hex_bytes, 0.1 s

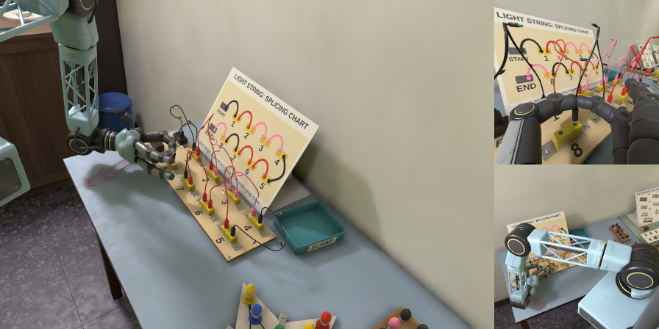R -167 662 910, 100 3 -5, -5 1 -100, 0, tips 0 -11 159, 30 94 176, 0 7 161, -30 94 176. Base. Camera 751, 5 61 79, 100 -9 0

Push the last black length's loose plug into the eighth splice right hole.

7F3800801800800800FFF800800800800800800800800800800800800800800800
